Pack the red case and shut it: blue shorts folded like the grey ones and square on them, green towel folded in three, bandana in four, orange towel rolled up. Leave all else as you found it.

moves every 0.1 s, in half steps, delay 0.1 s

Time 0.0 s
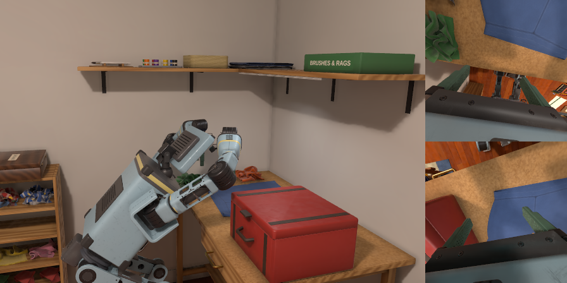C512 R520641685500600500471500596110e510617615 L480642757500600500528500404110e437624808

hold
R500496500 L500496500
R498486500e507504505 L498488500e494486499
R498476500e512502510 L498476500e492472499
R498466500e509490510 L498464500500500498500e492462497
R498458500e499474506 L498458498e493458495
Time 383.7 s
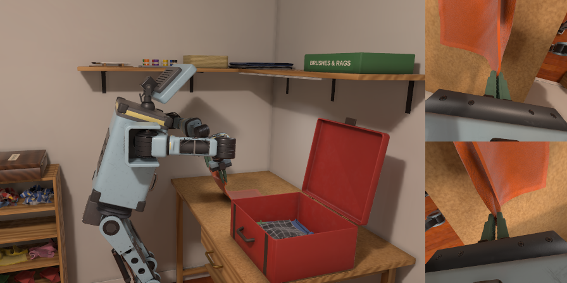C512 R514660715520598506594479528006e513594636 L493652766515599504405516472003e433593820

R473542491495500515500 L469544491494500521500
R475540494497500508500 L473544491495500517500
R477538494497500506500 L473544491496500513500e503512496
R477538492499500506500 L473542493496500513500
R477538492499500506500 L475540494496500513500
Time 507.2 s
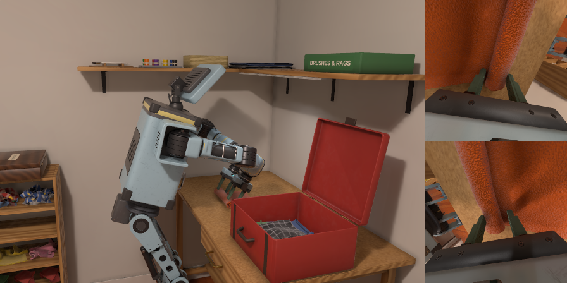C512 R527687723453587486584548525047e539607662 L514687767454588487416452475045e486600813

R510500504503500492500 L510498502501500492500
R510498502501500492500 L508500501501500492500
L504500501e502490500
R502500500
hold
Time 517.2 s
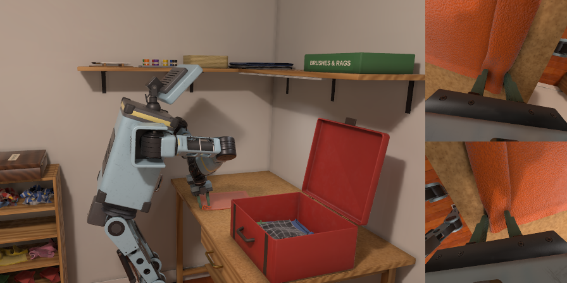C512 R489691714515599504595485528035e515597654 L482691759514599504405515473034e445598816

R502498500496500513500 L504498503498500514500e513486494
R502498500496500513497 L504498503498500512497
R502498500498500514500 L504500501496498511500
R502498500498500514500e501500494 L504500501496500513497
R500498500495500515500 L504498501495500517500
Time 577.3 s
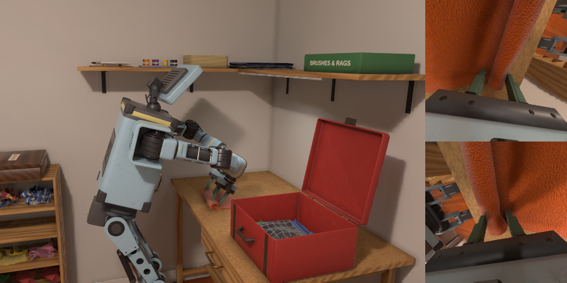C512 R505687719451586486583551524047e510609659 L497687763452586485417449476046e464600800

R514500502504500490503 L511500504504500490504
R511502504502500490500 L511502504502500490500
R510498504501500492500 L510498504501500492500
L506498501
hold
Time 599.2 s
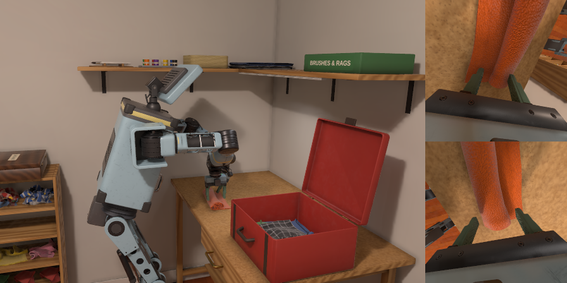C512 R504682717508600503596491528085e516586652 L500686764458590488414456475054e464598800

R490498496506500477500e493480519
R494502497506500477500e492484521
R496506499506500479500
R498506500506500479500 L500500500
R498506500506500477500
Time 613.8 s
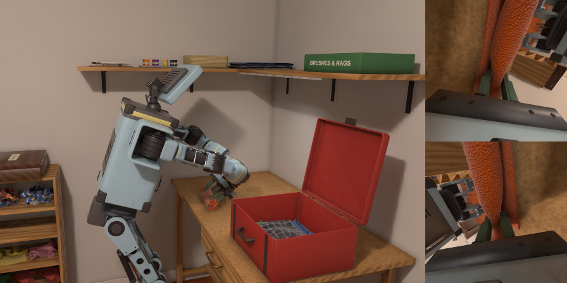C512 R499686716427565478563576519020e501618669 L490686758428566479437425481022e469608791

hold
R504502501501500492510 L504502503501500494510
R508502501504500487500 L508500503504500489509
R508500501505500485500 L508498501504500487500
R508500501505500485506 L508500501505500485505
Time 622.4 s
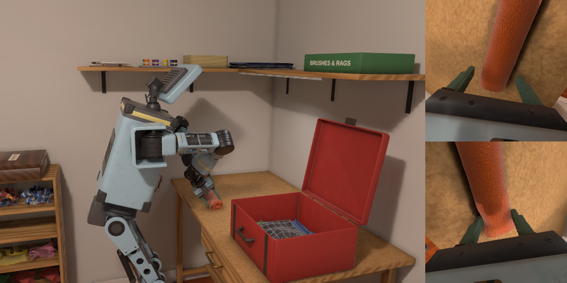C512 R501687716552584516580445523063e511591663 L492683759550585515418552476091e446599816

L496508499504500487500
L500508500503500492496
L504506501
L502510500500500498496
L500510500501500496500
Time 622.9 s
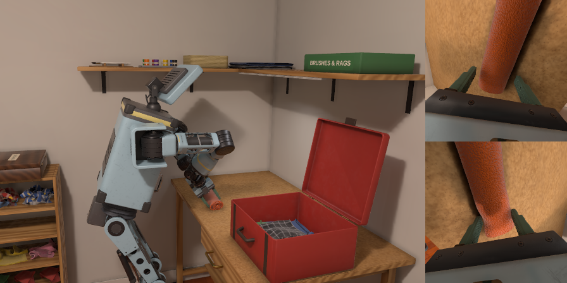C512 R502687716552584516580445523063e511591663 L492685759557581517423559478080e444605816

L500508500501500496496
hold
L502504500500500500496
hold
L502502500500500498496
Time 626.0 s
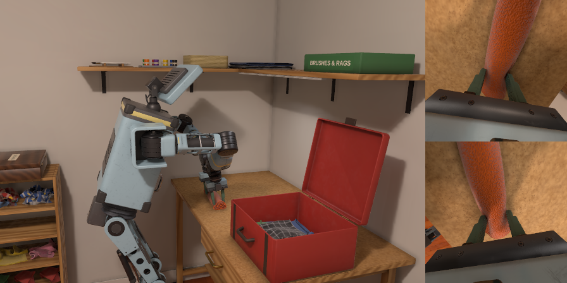C512 R508689718513599504595487528044e515591654 L498688761513599504405513472049e453594812

R502506500500500502500 L502506500500500502500
R502504500500500502496 L502504500499500504496
R500504500500500502500 L500504500
R500504500500500502496 L500504500
R500504500 L500506500500500500496
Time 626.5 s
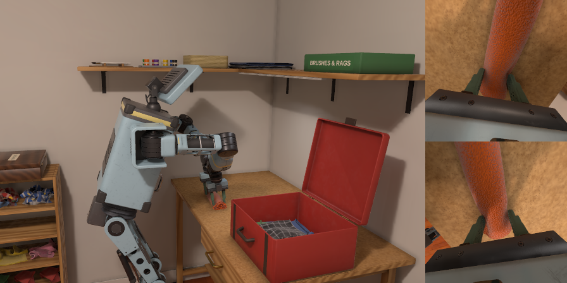C512 R508690718510599503595489528047e515592654 L498689761510599503405511472050e453594811

R500504500500500500496
L502502500500500500496
R502502500500500498496 L502500500500500498500
R502500500 L500500500500500498496
R500498498500500498496 L500500502500500498500
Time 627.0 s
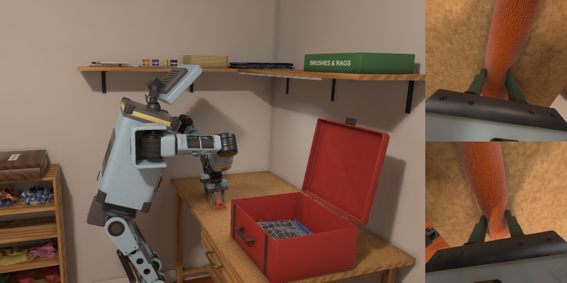C512 R508690718511599504595489528040e515592654 L499689761511599503405512472041e453595811

R500498498 L502500502500500498496
R502498500500500500496 L500500500500500500500
L500500500500500500496
R500500500498500500496
L500500502500500500496
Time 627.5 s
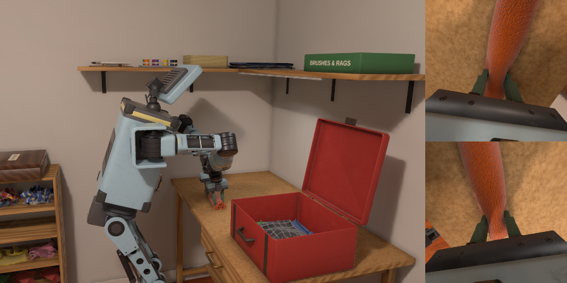C512 R508689718511599504595488528032e515592654 L499689761512599503405513472034e453594811

R500500500500500500496
L500502500500500502496
R500502498500500500496
L500504502502500500496
hold
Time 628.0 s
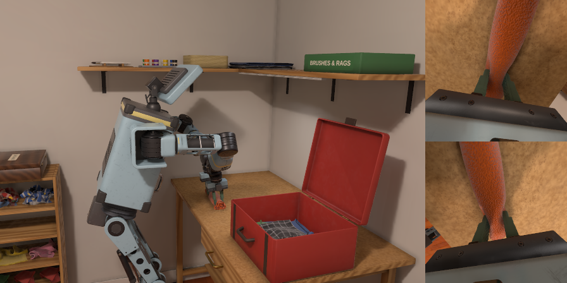C512 R508689718511599504595488528028e515591654 L499688761512599503405512473027e453594811

L498504502500500500496
R500502498500500500496
R500498498 L498502502
R502486500498500500506 L500488502
R502472500 L500472500500498502496
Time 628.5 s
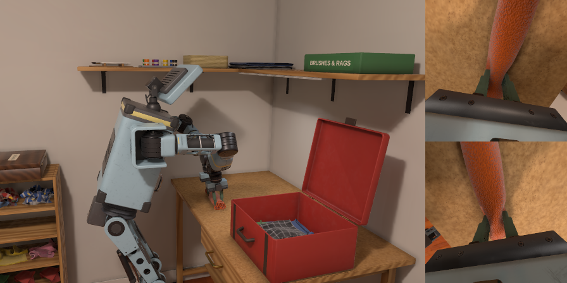C512 R508688718511599504595488528026e515591653 L499688761512599503405513473026e453594812

R500462500500500500506 L502462500
R500460498 L502458498
R503454494500500498506e502462490 L503454494502500498500
R506448491e502456486 L506448491502500498496
R508444489500500498506 L508442489500500498500
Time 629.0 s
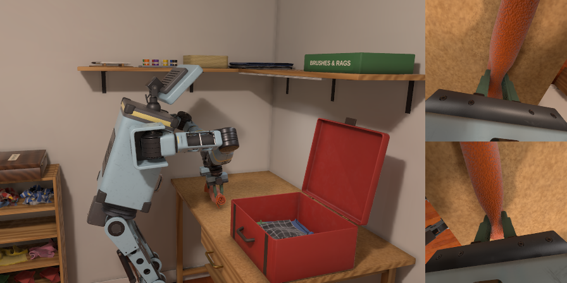C512 R509677718512599504595487528023e516581650 L499677760512599504405513472023e451587813

R508446489500498498500 L506446489500500498500e500466500
R508442491 L508442491
R506444489500500498500 L506444489500498498496
R508444489 L508444489
R510446488500498498500 L506446489500500498506
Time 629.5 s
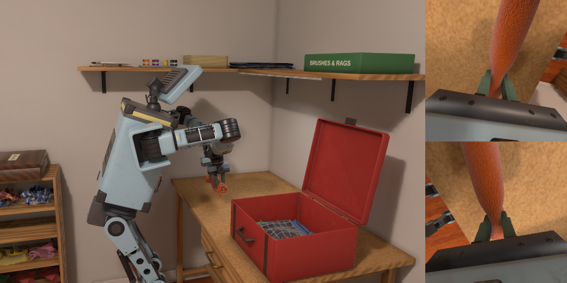C512 R511661715514599505595485529022e517571644 L501661757514599504406515471022e451579813

R514450480500498498500 L512450480503500496500
R521452469 L518454468
R522456463500498498500 L521456463500498498500e525470472
R524456464 L522454463500498498500
R524456466500498498500 L520456465501498496500
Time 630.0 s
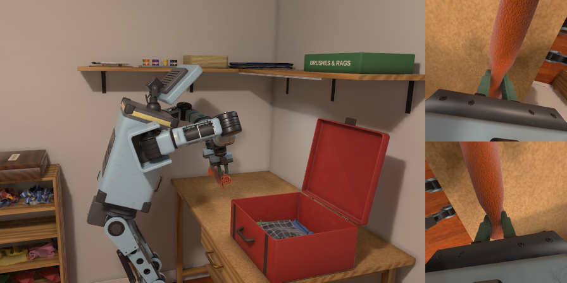C512 R516648708516598506594483530022e516563632 L505647749516599505406517470022e456571807

R522458465500498498500 L518458465
R522454463501498496500e492472454 L521454463503498496500
R524454464e489470458 L521456463
R524454464498500498500 L521456463500498498500
R522460467500498498500 L520458467501498496500
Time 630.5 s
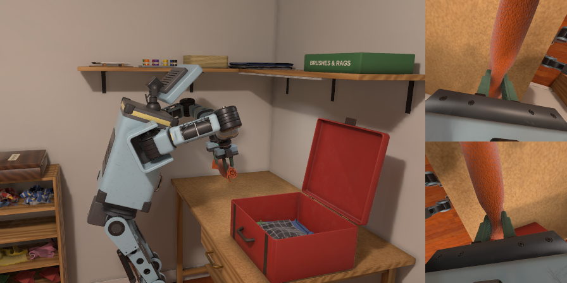C512 R523635698519598507593480532022e514556620 L511635739518598507407520468022e462565799

R514476480500498498500 L512474480
R505492493
hold
hold
hold
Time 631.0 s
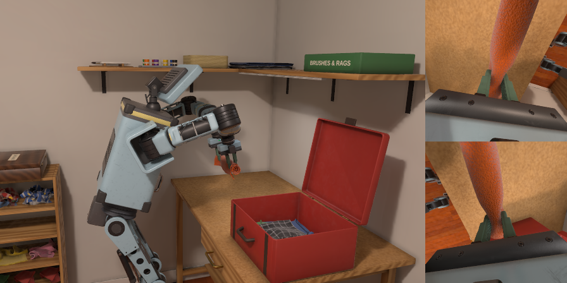C512 R525631694520598507592479533022e513555616 L513630736520598507408521468022e463563797

hold
hold
hold
hold
B501498500
B502494500
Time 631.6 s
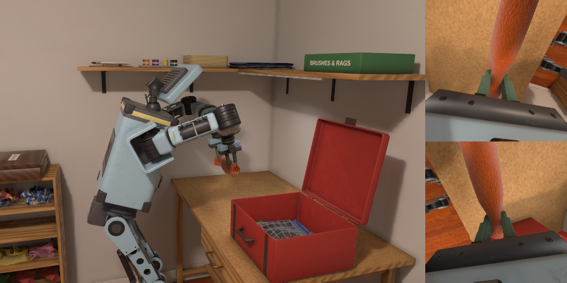C512 R525631694520598507592479532022e514555616 L513630735520598507408521468022e464564796

B503490500
B505486500
B506482500
B507479500
B508476500
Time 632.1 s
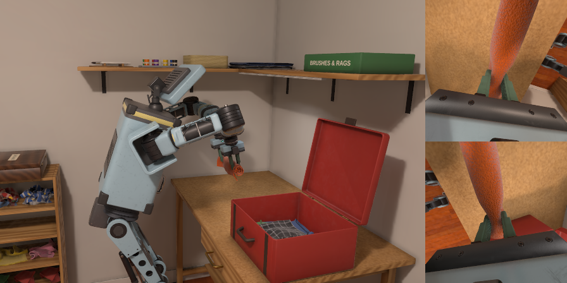C512 R530631687520598507592479533022e519555609 L518630728520598507408521468022e469564789

B509474500
B510471500
B511468500
B511466500
B512465499
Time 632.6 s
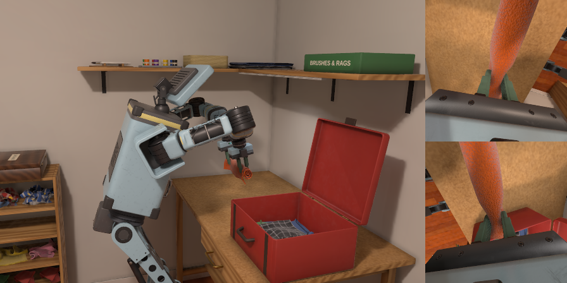C512 R540631673520598507592479532022e529555595 L528630714520598507408521468022e479564775

B512464499
B513463500
B513462500
B513462500
B512463500
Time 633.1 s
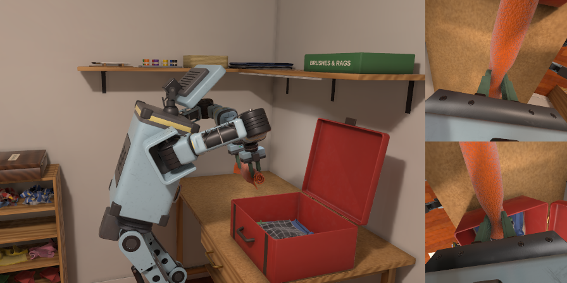C512 R553631654520598507592479532022e541555577 L541630696520598507408521468022e491564757

B512464500
B512465500
B511466500
B511468500
B510471500
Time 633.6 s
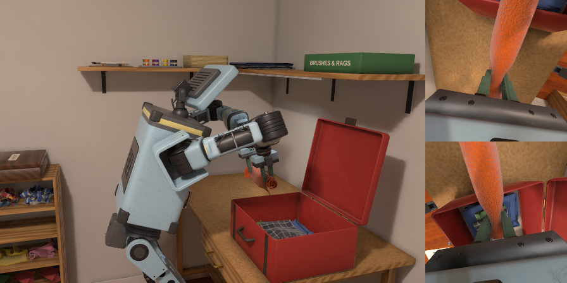C512 R564631638520598507592479532022e553555560 L552630679520598507408521468022e503564740

B509474499
B508476499
B507480500
B506483500
B504487500
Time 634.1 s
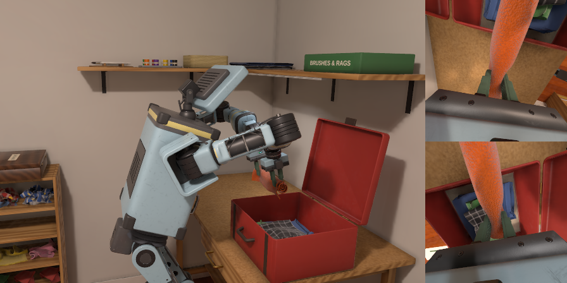C512 R572631627520598507592479532022e560555549 L560630668520598507408521468022e511564729

B503491500
B502494500
hold
hold
hold
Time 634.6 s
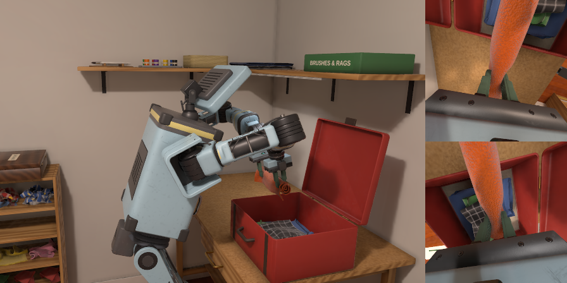C512 R574631624520598507592479532022e562555547 L562630665520598507408521468022e512564727

R516500487 L515500484500500498500
R536502470500498498500 L534502469
R546502459 L541502462502498498500
R543502461500500498500 L541500462501498496500
R541500464501500496500 L539500464501498496500
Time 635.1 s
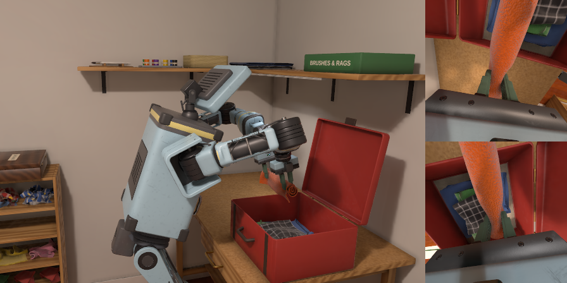C512 R582631617521598507592478533022e562557539 L570631658521597508408522467022e519565719

R540500466501498496500 L536502466501500496500
R541502464501498496506 L538502466501500496500e521500459
R543502465 L539502464501498496500
R543500465500500498506 L539500464503498496500
R541502464501498496500e493504472 L538502466
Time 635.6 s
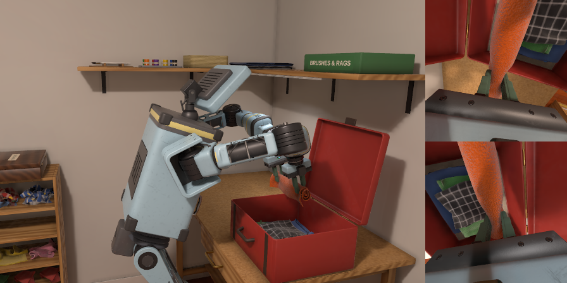C512 R594632607523597508591476534021e561560531 L580631648523597509409525466022e525566706

R541502464 L539502464501500496500
R541500464 L539502464501498496500
R541500464503500496500 L539500464501498496500
R540504466 L536504468501500496500
R534516481501498496500 L529516483501500496500e509510469
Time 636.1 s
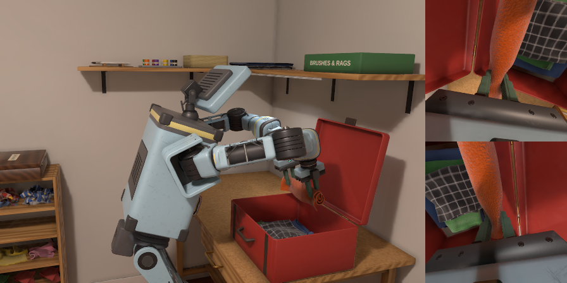C512 R605632598525596510590473534021e559563524 L591632638525596510410527465022e530569693

R525530498 L523530498501500496500e507514483
R520538503501500496500 L521538506501500496500e506520491
R520538503 L521538506503500496500
R522536502501500496500 L520538503503500496500
R520536501501500496500 L518536503501500496500
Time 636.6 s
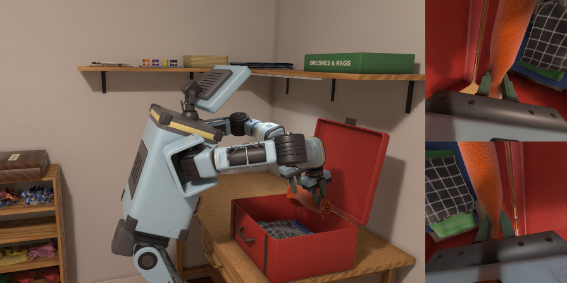C512 R611642598528596511589470535021e561568526 L597641639528595511411530465022e532575689

R512538502 L511540504
R506540501 L506542503
R504542501500500498500e507514509 L502542500
R504542501 L502540502
R504542501 L502542502502500498506
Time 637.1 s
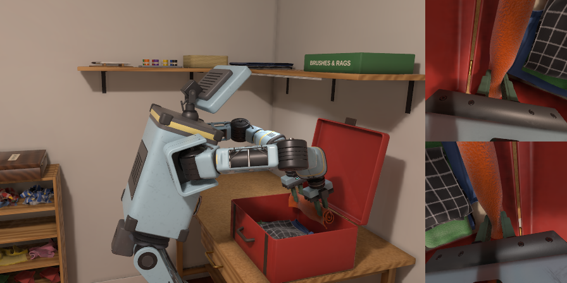C512 R613653599529595511589469535021e563573529 L599653639528595511411530465022e533582688

R502542498 L504540501e502518490
R502542498 L502542500500500500500e502520490
R502538500 L502538500e501520494
R502522502 L502524502e501514496
R502508500 L500508502
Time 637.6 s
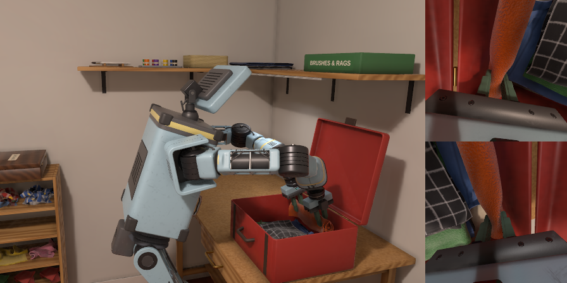C512 R614664599528595511589469535021e565578531 L600663639528595511411531465021e533588686

hold
hold
hold
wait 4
R500506498 L500506500
R498512498 L498512500
